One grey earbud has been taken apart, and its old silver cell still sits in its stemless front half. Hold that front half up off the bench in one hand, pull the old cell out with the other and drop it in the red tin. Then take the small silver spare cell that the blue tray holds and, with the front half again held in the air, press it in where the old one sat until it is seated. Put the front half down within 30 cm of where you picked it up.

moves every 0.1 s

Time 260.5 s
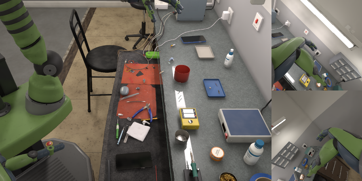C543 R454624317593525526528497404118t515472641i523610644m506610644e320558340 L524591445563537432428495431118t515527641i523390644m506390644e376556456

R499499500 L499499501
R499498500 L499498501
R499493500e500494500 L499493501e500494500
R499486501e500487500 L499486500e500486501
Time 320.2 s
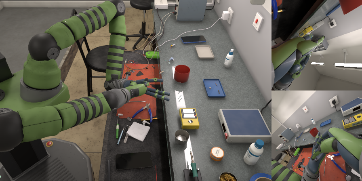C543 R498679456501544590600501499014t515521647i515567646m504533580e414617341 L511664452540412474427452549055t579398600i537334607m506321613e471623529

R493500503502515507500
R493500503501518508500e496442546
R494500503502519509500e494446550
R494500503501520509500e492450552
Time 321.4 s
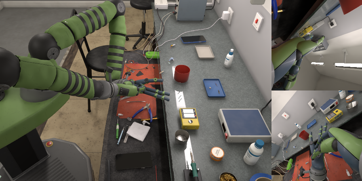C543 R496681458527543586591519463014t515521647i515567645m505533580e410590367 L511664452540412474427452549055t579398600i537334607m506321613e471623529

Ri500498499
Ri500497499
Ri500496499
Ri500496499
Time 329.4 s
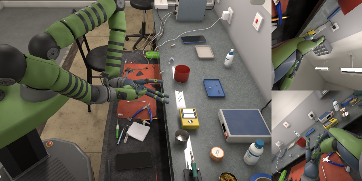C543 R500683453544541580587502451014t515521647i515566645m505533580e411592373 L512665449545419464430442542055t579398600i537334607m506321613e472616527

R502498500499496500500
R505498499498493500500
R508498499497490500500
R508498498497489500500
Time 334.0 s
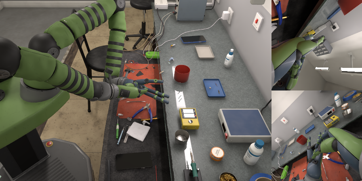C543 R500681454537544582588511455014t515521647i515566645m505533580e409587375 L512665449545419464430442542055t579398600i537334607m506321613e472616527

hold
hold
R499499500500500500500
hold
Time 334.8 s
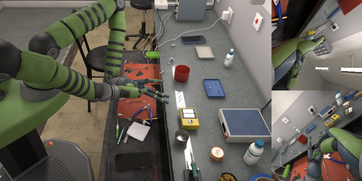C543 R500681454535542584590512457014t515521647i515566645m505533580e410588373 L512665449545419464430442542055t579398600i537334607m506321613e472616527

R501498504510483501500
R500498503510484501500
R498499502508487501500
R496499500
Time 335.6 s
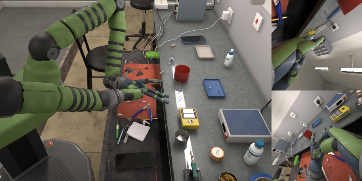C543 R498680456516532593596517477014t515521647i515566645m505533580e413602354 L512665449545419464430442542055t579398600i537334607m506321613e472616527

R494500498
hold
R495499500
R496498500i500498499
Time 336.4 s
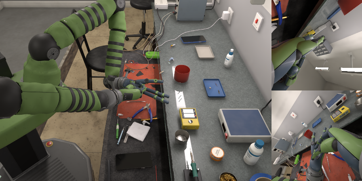C543 R497679456516532593596517478013t515521647i515564644m505533580e413602353 L512665449545419464430442542055t579398600i537334607m506321613e472616527

R509500497500492489500i500502501
R512505496500489485500
R514507494501489484500e505560471
R511507495501491486500
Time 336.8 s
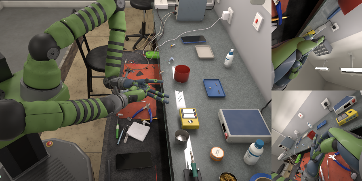C543 R500681455510530595599503488014t515521647i516566645m505533580e414614346 L512665449546419464430442542055t579398600i537334607m506321613e472616527

R507507496501494490500
hold
hold
hold
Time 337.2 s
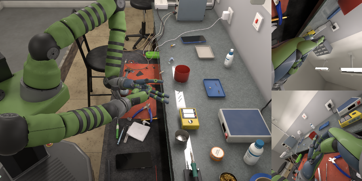C543 R502682454508529595600497492014t515521647i516566645m505533580e415623342 L512665449545419464430442542055t579398600i537334607m506321613e472616527

hold
hold
R497500503500495500500
R498502502500493499500t500502500i500499500
R499504501500492499500e497538488 Le500500500
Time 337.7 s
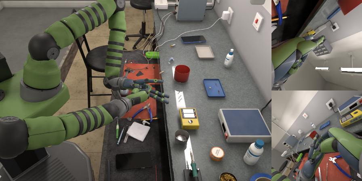C543 R501682455505529596600497496013t515521647i516566645m505533580e414627340 L512665449545419464430442542055t579398600i537334607m506321613e472616527

R501505499500494499500t500503500i500498499m500500497e498529494
Ri499498500m501500500
Rt500503500i500498499m500500499
Rt499501500i500501501m500500501
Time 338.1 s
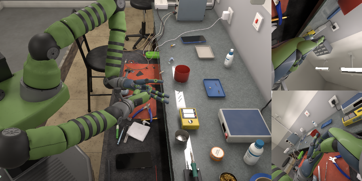C543 R501684455500529596600496501010t516523647i515564645m505533579e414634339 L512665449545419464430442542055t579398600i537334607m506321613e472616527

Rt499501500i500501500
Rt499503500i500499499m500500498
Rt499500500i500501500m500500501
Rt499503500i500498499m500500499
Rm500500497
Rm500500495
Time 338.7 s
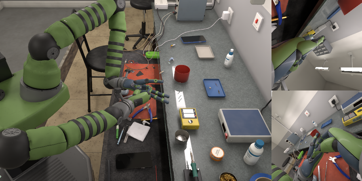C543 R501684455500529596600496501009t516524647i516564644m505534578e414635339 L512665449545418464430443542055t579398600i537334607m506321613e472617527

Ri500499500m500500495
Rt498500500i499503501m500500503
R498499500500500499500t498503500i499498501
R498500500500500498500i500497500
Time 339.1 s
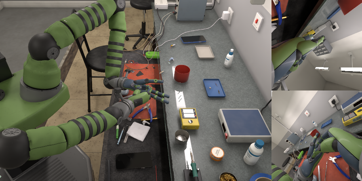C543 R501684455500529596600496501009t516524647i515565645m505533578e414634339 L512665449545418464430443542055t579398600i537334607m506321613e472617527

R498500499500500497500i500495500m500500502
R499500499500500496500i500494500
R499500499t499502500i500497499m500500501
Rt499500500i500498499
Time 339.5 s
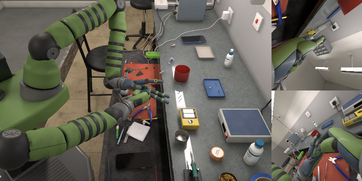C543 R501684454501529596600493501006t516525647i515560645m505533579e414635338 L512665449545418464430443542055t579398600i537334607m506321613e472617527

Rt498501500i500497499
R499500500500500499500t498503500i500495499m500500499
Ri500496499m500501496
Ri500497499
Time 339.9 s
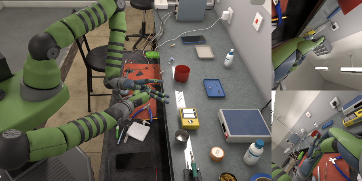C543 R501684454501529596600492501005t517525647i516557644m505533577e414636338 L512665449545418464430443542055t579398600i537334607m506321613e472617527

Rm501501496
hold
hold
Ri500499500
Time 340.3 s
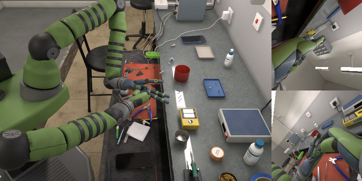C543 R501684454501529596600492501004t517525647i515556644m506534574e414636338 L512665449545418464430443543055t579398600i537334607m506321613e472617527

R500499500
R501499500t498501500i500500501m500499507
Rt498502500i500499500m500499506
R501499499t498504500i500498499m500500502
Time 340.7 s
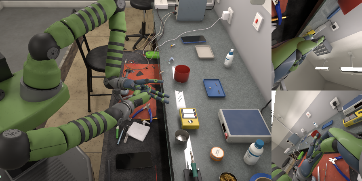C543 R502684454501529596600492501005t517525647i516556644m506533578e414636339 L512665449545418464430443543055t579398600i537334607m506321613e472617527

Rt498502500i500499500m500500503 L498498500
Ri500498499m500500502
Rt498503500i500497499m501500500
Ri500496499m501501497
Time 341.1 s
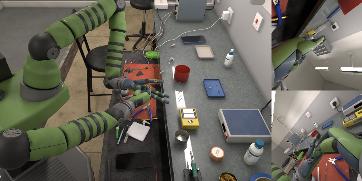C543 R502684454501529596600492501004t517525647i516554643m506533578e414635339 L512665449545418464430443542055t579398600i537334607m506321613e472617527

hold
R499499500500500499500m500501497
R499499500500500496500t498504500
R499499500500500494500i500498499m500500497
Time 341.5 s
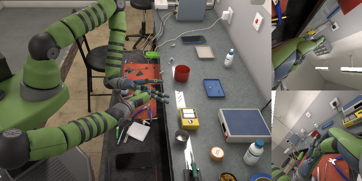C543 R502684454501529596600492501002t517525647i516552643m506534576e414636339 L512665449545418464430443542055t579398600i537334607m506321613e472617527

R499499500500500494500
hold
hold
Ri500499500
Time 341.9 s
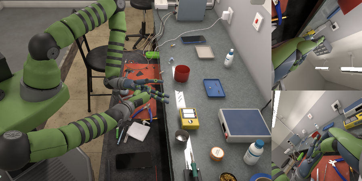C543 R502684454503529596599486501002t517526647i516552643m506534575e414637339 L512665449545418464430443542055t579398600i537334607m506321613e472617527

hold
hold
Rt499502500m500500499
Rt500499500i500500499m500499500
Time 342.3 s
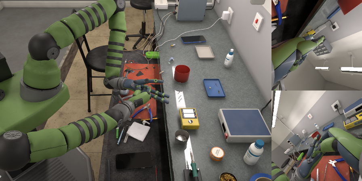C543 R502684454503529596599486501002t517526647i516552643m506534575e414637338 L512665449545418464430443542055t579398600i537334607m506321613e472617527

Ri500501500m500500499
Rt499498500i500502500m500500499
Ri500502500m500500499
Ri500502500
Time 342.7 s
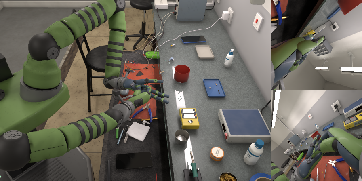C543 R502684454503529596599486501004t518524647i516553643m506534575e414637338 L512665449545418464430443542055t579398600i537334607m506321613e472617527

R499499501500499501500t499499500
R500500502500496504500
R501500503499493506500t498499500
R501500504499491508500
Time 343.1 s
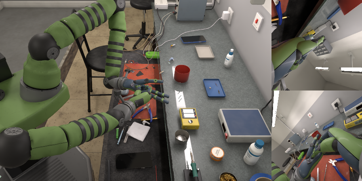C543 R503684454499529596599489504005t518524647i516555643m506534575e414634341 L512665449545418464430442542055t579398600i537334607m506321613e472616527

R501500503499492507500t498499500
R500499502
Rt498498500
hold
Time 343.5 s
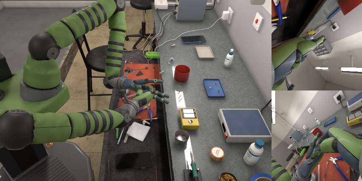C543 R503684455491529595599495511005t518523647i516555643m506533575e416626348 L512665450545419464430442542055t579398600i537334607m506321613e472616527

R498499501500499500500t498499500
hold
Rt498499500
hold
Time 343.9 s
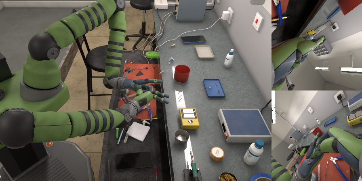C543 R503684455490529595599496512005t517523647i516555643m506533575e417626349 L512665450545419464430442542055t579398600i537334607m506321613e472616527

Rt498499500
hold
R499500500
Rt497504499i499498501m500500506
hold
Rt498505500i500497501
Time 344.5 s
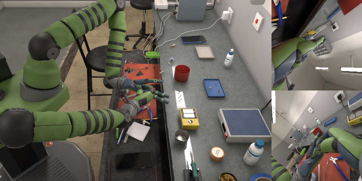C543 R503684455490529595599496512003t517526647i515554644m506533578e417626349 L512665450545419464430442542055t579398600i537334607m506321613e472616527

Rt498501500i500498499
Rt498502500i500497498m501500499
Rt498504500i500496498m501500498
Rm500500497
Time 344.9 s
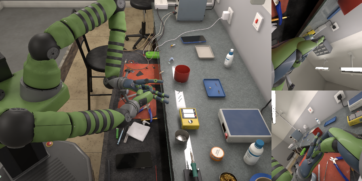C543 R503684455490529595599496512003t517525647i515553643m507533578e417626349 L512665449545418464430443542055t579398600i537334607m506321613e472617527

Rm500500497
hold
hold
R499499499
R499497499
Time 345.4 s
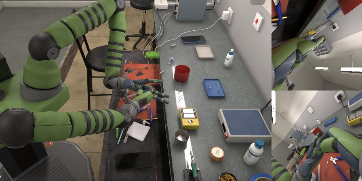C543 R503684455490529595599496512002t517526647i515553643m506534576e417626349 L512665449545418464430443542055t579398600i537334607m506321613e472617527

R499495498
R499493497
R499492496
R500492495i500499500
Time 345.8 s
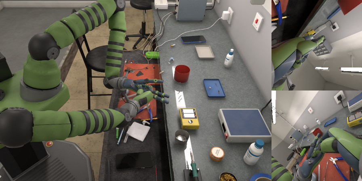C543 R503683454490529595599496512000t516528647i515551643m506534576e416624348 L512665449545419464430442542055t579398600i537334607m506321613e472616527

R500493496
Rt499502500
Rt499504499i500498501m500500505
Ri500497501
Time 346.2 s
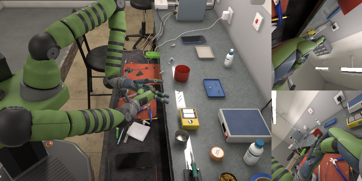C543 R503681453490529595599496512000t517530646i515550644m506534578e416623348 L512665449545419464430442542055t579398600i537334607m506321613e472616527

Rt499504499i500496500
Rt498505499i500495500
R498499500500501500500t498498500i500504500
R497499499499504500500t498491501i500511500e497507488
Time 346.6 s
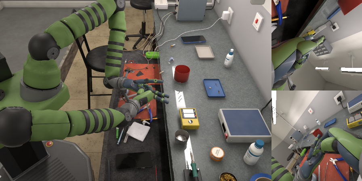C543 R503681453490529595599496512000t517533646i515548644m506534580e416623348 L512665449545419464430442542055t579398600i537334607m506321613e472616527

R496498498498508501500t498489501i500511500
R495497497498511502500e492522469
R492495497497510502500
R491495499498508502500t499498499m500500501e493512479
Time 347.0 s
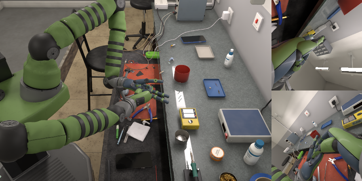C543 R503681452500531595600497501007t516524647i515559644m506533580e414628340 L512665449545419464430442542055t579398600i537334607m506321613e472616527

R491496499498507502500e497497491
R492498499497507502500m500501501e499484499
R494499500497508502500m500501501e501473508
R495500498497508502500m500501502e502463516
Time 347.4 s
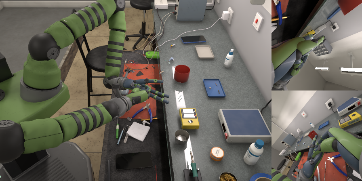C543 R501681452506533594600500494006t516525647i515559644m506533581e413625338 L512665449545419464430442542055t579398600i537334607m506321613e472616527

R495499498497510502500t500497499e502454524
R495499496496513503500e500441535
R494498495495516503500t499497498
R494499495495517503500
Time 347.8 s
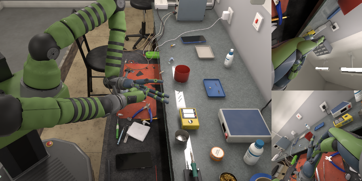C543 R500681452515536592599502483005t517526646i515559644m506533582e413610346 L512665449545419464430442542055t579398600i537334607m506321613e472616527

R495499495495515503500
hold
hold
R498499499499502500500
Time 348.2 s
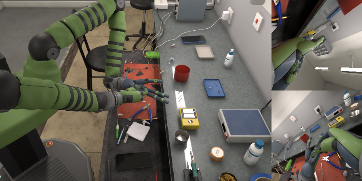C543 R500681450526541588595504470003t517528646i515559644m506534582e412598355 L512665449545419464430442542055t579398600i537334607m506321613e472616527

hold
hold
hold
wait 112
R499497499 L499499501499500500500
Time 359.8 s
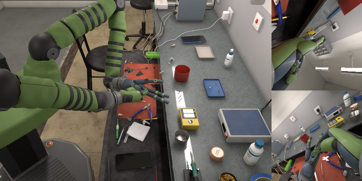C543 R500681450526541587595504470003t517528646i515559644m506534582e412598356 L512665449545419464430442542055t579398600i537334607m506321613e472616527

R499496497 L500499501498500501500
R499494495 L500499502496500502500
R498494494 L501499503494500504500
R498494495 L501499504492500504500
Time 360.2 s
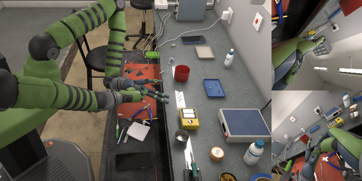C543 R500680449526541587595504470003t517528646i515559644m506534582e412597355 L513665450548418467432442545055t579398600i537334607m506321613e471617528

R499495496 L501499504492500505500
L501499504493500504500
L500499503495500503500
L500499502496500502500
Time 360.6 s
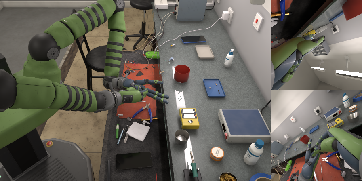C543 R500679448526541587595504470003t517528646i515559644m506534582e411596354 L514665452551418473434443549055t579398600i537334607m506321613e471617528

L499499501497500502500
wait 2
R498499500
L499498500
hold
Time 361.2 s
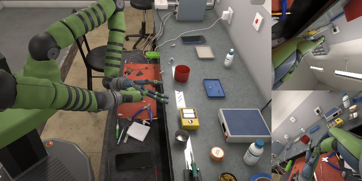C543 R500679448526541587595504470003t517528646i515559644m506534582e411596354 L514665452553419475435443550055t579398600i537334607m506321613e471618528

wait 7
L499499501499500500500
L499499501498500500500
L499499502496500500500
L499499502495500500500
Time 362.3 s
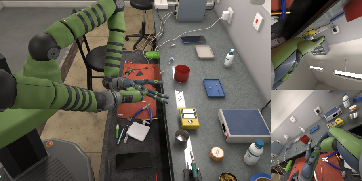C543 R500679448526541587595504470003t517528646i515559644m506534582e411596354 L514665452553418476435443551055t579398600i537334607m506321613e471618529

L499499503495500501500
L499499503495500501500
L499499503495500501500
L499499502496499501500
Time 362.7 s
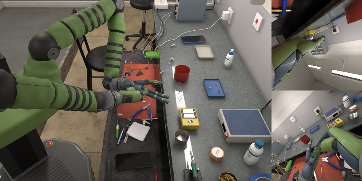C543 R500679448526541587595504470003t517528646i515559644m506534582e411596354 L514665454553418481436446554055t579398600i537334607m506321613e470619529

hold
L499499501498500500500
hold
L499499500499500500500
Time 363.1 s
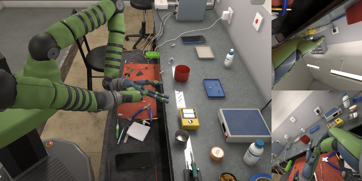C543 R500679448526541587595504470003t517528646i515559644m506534582e411596354 L514665454554418483436447555055t579398600i537334607m506321613e470620529

hold
L498498500
hold
hold
hold
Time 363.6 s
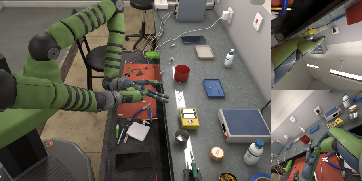C543 R500679448526541587595504470003t517528646i515559644m506534582e411596354 L514665454554418484436447555055t579398600i537334607m506321613e470620529

L499499500
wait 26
R499499501498500500500 L499499501499500500500
R499498502496500500500 L499499501498500500500
R499498504494500500500 L499499502496500500500
R499499506492501501500 L499499503494500501500
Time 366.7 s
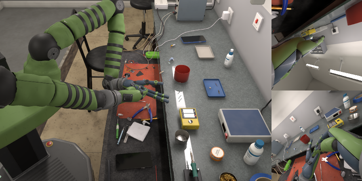C543 R500679448526543586595503470003t517528646i515559644m506534582e411594356 L515665454554417485436448556055t579398600i537334607m506321613e470621529

R499500506490501501500 L499499503493500501500
R499499508489501501500 L499499503493500501500
R499498507488501501500 L499499503494500501500
R499498507488501501500
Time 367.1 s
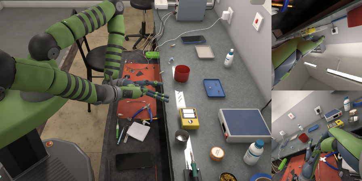C543 R500680450526551582595501469003t517528646i515559644m506534582e409588365 L515665456555417490437451559055t579398600i537334607m506321613e470623530

R499499507488501501500 L499499502497500501500
R499498507489501501500
R499499508489501501500 L499499500498500500500
R499498508489501501500
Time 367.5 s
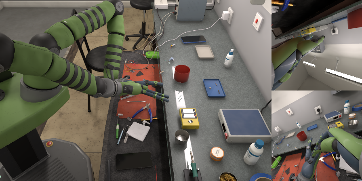C543 R500681452526562574595498468003t517528646i515559644m506534582e407582376 L515665456556418493437452561055t579398600i537334607m506321613e470623530

R499498507490501501500
R499498505492501501500
R499499503494501500500 L498499500
R499499502496501500500
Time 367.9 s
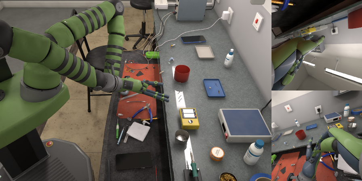C543 R500681453526569568594497467003t517528646i515559644m506534582e403579386 L515665456556417494437453562055t579398600i537334607m506321613e470624530

R499499501497500500500
hold
hold
hold
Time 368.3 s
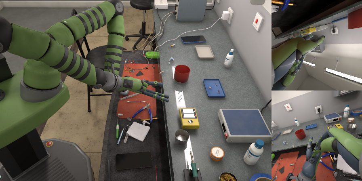C543 R500681454526571566594496468003t517528646i515559644m506534582e403578388 L515665456556417494437453562055t579398600i537334607m506321613e470624530

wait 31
R499500501t499495498i500498499
R499502501
R499503502i500499500
R499504502
R499503502
